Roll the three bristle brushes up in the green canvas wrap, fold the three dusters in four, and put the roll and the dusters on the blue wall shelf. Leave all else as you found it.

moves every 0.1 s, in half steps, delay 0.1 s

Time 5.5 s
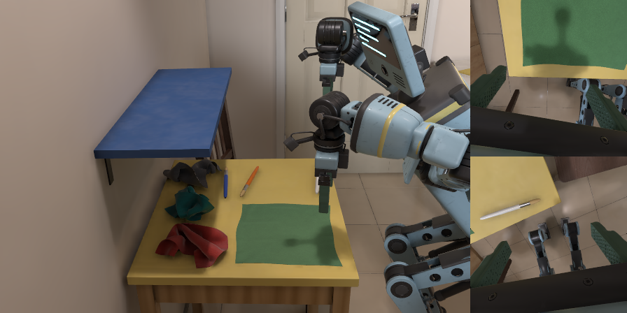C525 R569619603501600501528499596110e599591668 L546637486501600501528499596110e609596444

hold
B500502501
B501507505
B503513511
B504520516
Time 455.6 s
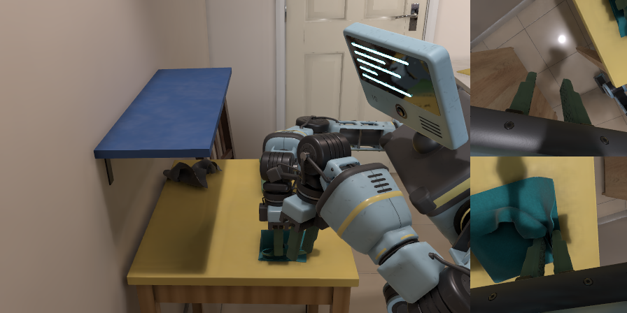C525 R517671481499599483491483402018e549627559 L523636435483599501575512565034e569616375

R499500486494500500500
R499500484492500500500
R499500484490500500500
R499500484490500500500
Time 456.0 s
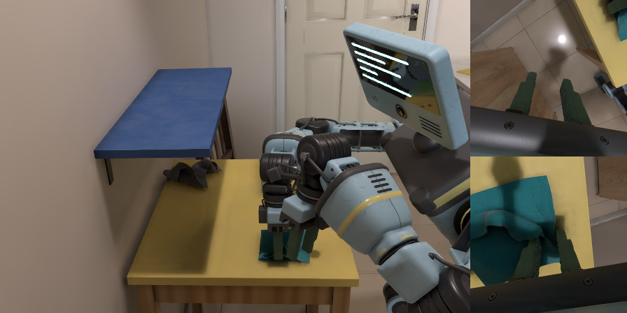C525 R517671478499598479490479403023e549628559 L523636435483599501575512565034e569616375

R497498484492500500500
R497498484492500502500
R499500484492500502500
R500500488494500500500
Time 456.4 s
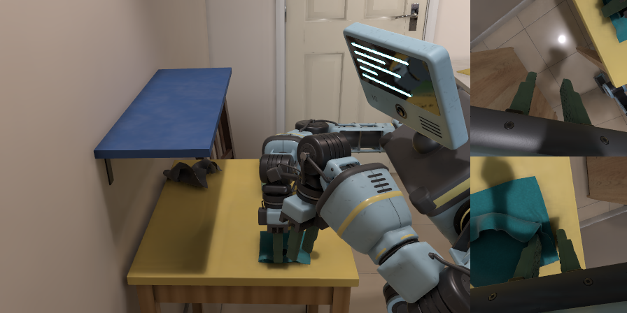C525 R516671474498596472491472404023e549630559 L523636435483599501575512565034e569616375

R500500490496500500500
R500500494496500500500
R500500496
hold
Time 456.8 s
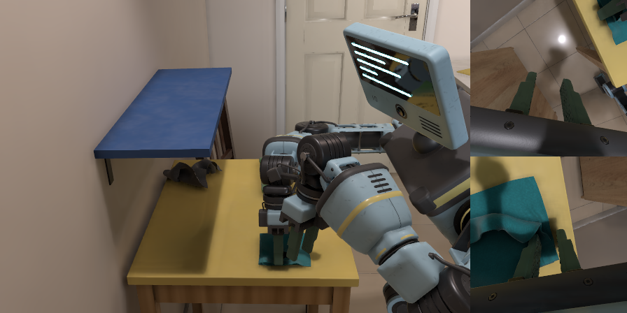C525 R516671472498595469491469405023e549631559 L523636435483599501575512565034e569616375

hold
hold
R500484496498500500500
R500468494496498500500
R500456498500496502500
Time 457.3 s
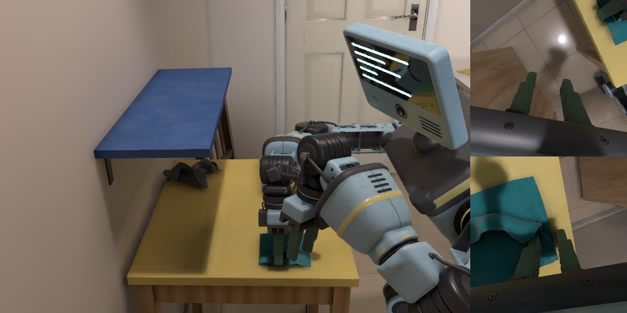C525 R516669471498595468491468406023e549629558 L523636435483599501575512565034e569616375

R502452504504492502496
R503454518512488502500
R505462532518484501500
R506470550520484503500
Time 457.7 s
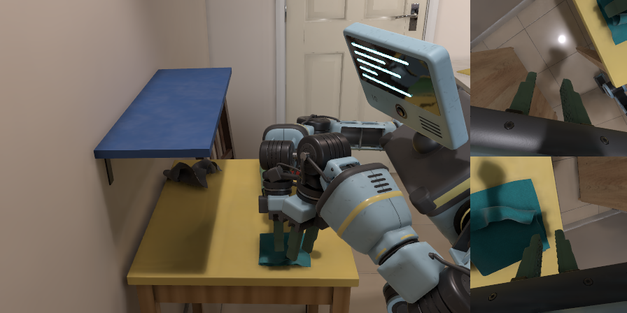C525 R517659474499596473498473404019e550623556 L523636435483599501575512565034e569616375

R506478558518484503496
R506488554514486501500
R506494538510490502500
R503500520
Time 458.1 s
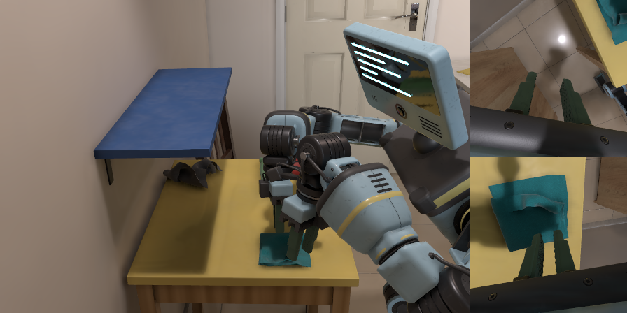C525 R518655485499599484509484402015e550619561 L523636435483599501575512565034e569616375

R500500506
hold
hold
R501492516502502502503 L500500502500502500500
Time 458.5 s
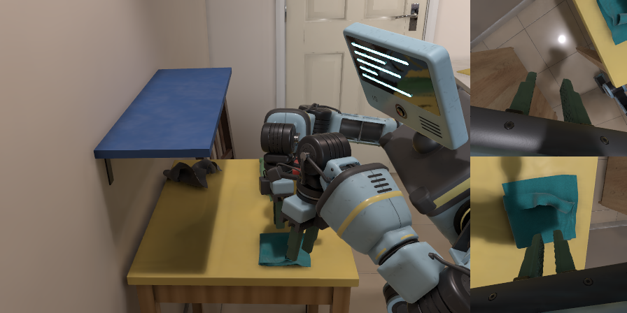C525 R518655486499599486510486402015e550619562 L523636435483599501575512565034e569616375

R499486534506504506507 L500502504500504500497
R498476554508506510500 L500504508500508498500
R497472566510508512506e510468548 L500506512498510498500
R493470580515510515500 L499508516498510496500
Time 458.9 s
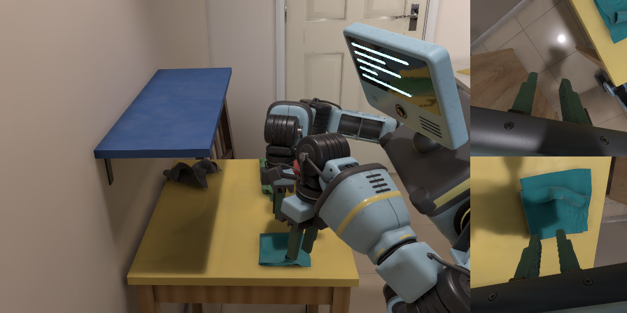C525 R518651497492599492506492401028e552615570 L523637436484599501578512561031e568617376

R492472590515510517506 L499510520498512496494
R488478593511510518500 L497512526498516496500
R486484593507508520505 L495514532498520496496
R480486593505506522500 L494516538498522494500
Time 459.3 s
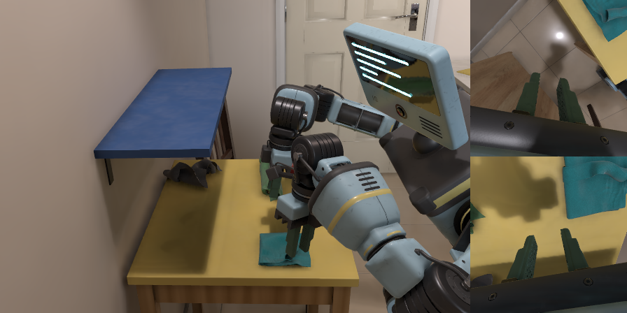C525 R516646514480598500500500400039e555611581 L522639441487599501584511553021e565617379

R476488593503506524505 L492520546496522494496
R472490593501506524500 L490522554496522494500
R470492593499506524505 L490524556498524494496e470498539
R466492593499506524500 L488528559498524494500e476486539
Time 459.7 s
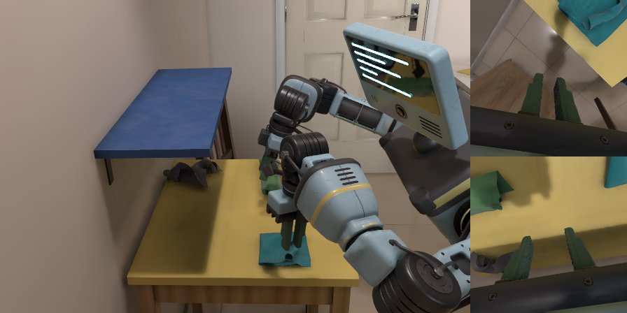C525 R510643536461592502496501400049e563612602 L520644452492600501593507536013e557617388

R464494592501506524506e541512568 L488528559498524496497e476486543
R462496590501504524500e543512562 L488530557498526494500e474498541
R459496588501502524507 L488534557500528492500e468508547
R457502588501502524500 L488540559500528492500e470516551
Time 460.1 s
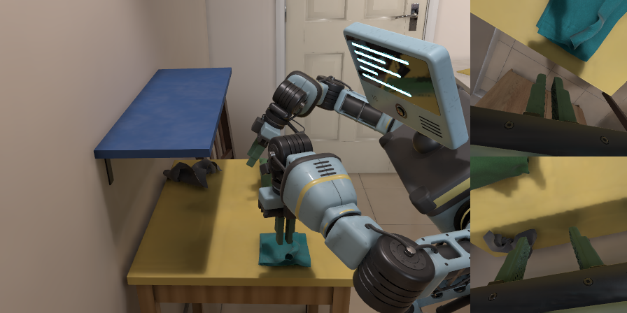C525 R503642553448585504493500400061e570614613 L518650463496600500598504520010e553616394

R453504586503502524507 L488544559500528492500e470520551
R449504584503500524500 L490548554500528490500e474524547
R447506578503500524507 L494554546500526492503e478522543
R451510566501500522500 L497558530500518494503
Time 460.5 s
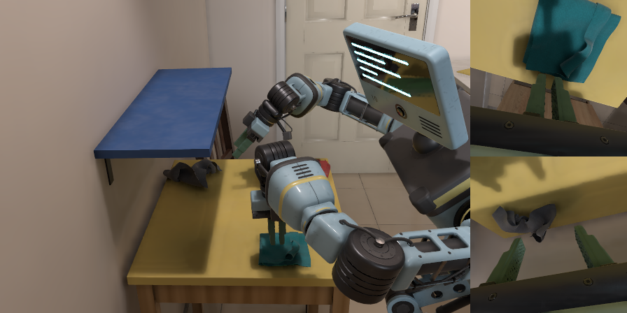C525 R492643571434575505492500400075e578620623 L516659475503600500600497499010e546620405

R456512552501500520504 L499556516500510498495
R465510533501500516500 L498546508500504500500
R477510521502500510500 L500534504
R488506510 L500518502
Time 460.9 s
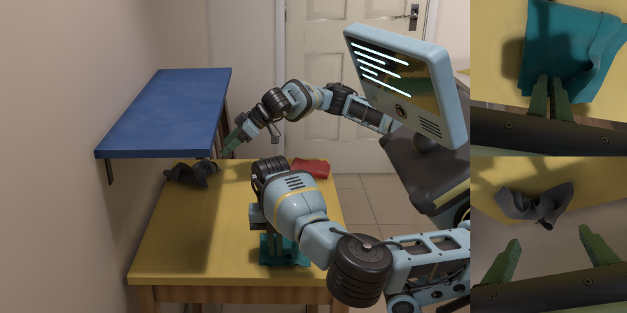C525 R484646581425566505493500400080e582625628 L516670479505600500600495492006e544625409

R496504504500500502500
hold
hold
R500498498 L500500500
L500504500
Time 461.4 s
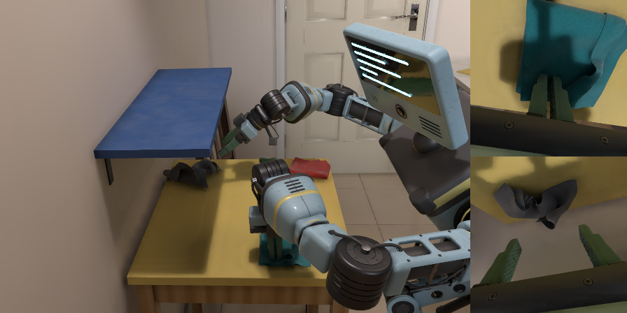C525 R483647582424564506493500400080e582626628 L516672479505600500600495492006e544627409

L500506500
L500506500500500500497
L502504500500500500508
L506502500
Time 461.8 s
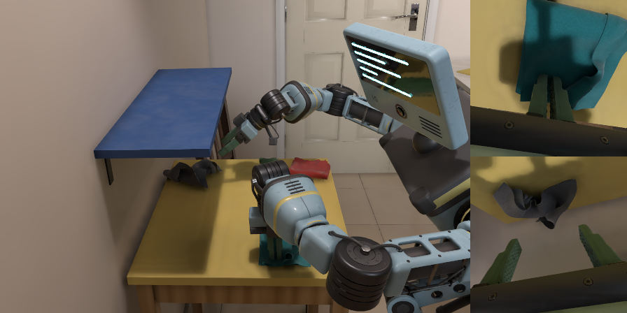C525 R483646582424564506493500400080e582626628 L516673479505600500600495492005e544627409

L508502500500500500512
L510502500
L512502500500500498510
L512502500
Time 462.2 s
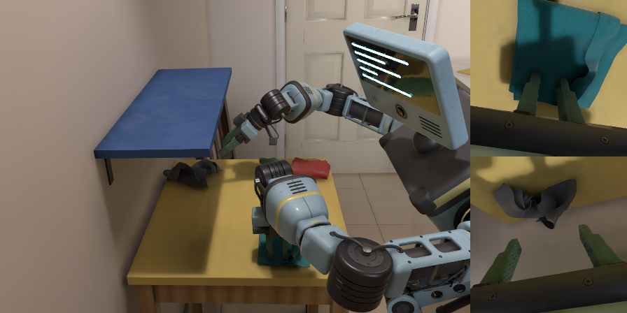C525 R483646582424564506493500400080e582626628 L518672479505600500600495492033e544627408

L512502498500500500510
L512502498
L512502498500500500510
L512502500
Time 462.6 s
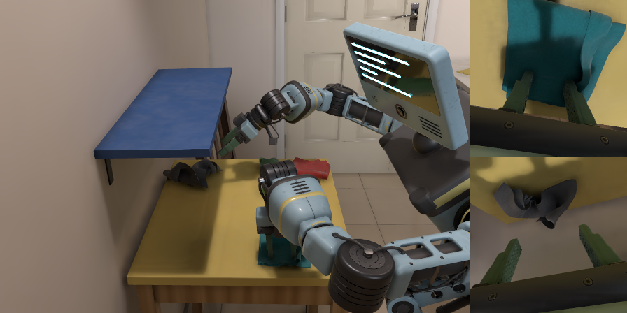C525 R483646582424564506493500400080e582626628 L520672479505600500600495492050e545627407

L512502500500500498509
L512502500
L512502500500500500510
L512502500
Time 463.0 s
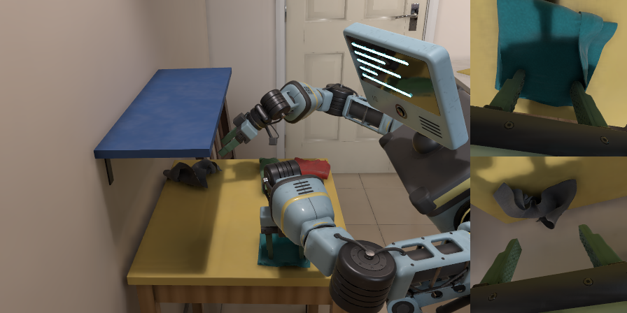C525 R483646582424564506493500400080e582626628 L523672479505600500600495492069e545627406

L510502498
hold
L504502500
hold
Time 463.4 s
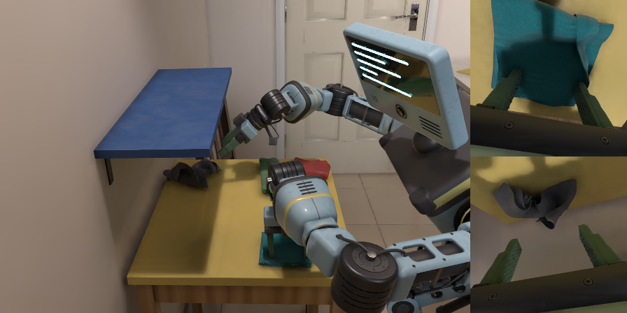C525 R483646582424564506493500400080e582626628 L524672478504600500600496492072e545627405

hold
L500482500500496500503
L498466502500490500508
L494462506500484500500
L490470510500478502506
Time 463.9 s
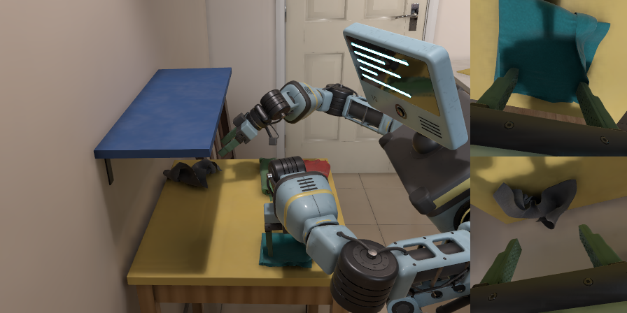C525 R483646582424564506493500400080e582626628 L524668479504600500600496497080e545625406

L485474517500470502500
L481480525500466502507
L477484533498466502500
L477488537498466504507
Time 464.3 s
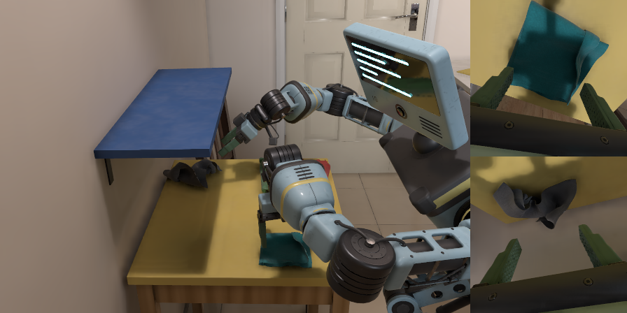C525 R483646582424564506493500400080e582626628 L521663483503600500598497519093e544622412

L477494537500464504500e493482536
L477498533500464502505
L479500529500466502500
L483506527500466502503
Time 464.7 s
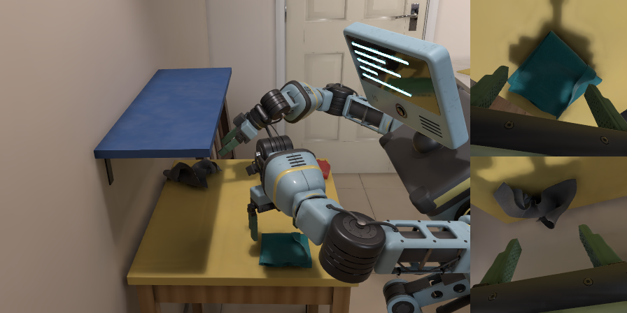C525 R483646582424564506493500400080e582626628 L516661490501600500590499544105e542619420

L485508521500470502500
L487510519500474500500
L490508512502482500500
L494506508502488500500
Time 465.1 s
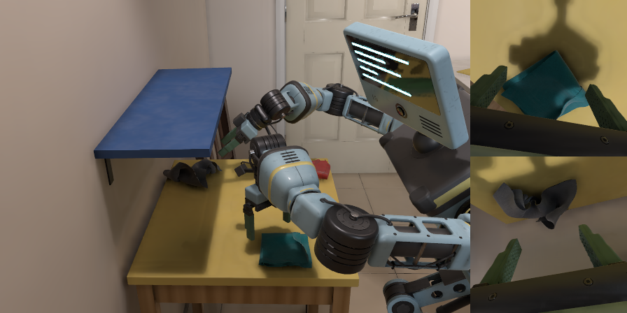C525 R483646582424564506493500400080e582626628 L513663494501600499579500561108e541619424

R500500500 L498504502500494500500
L500502502
hold
hold
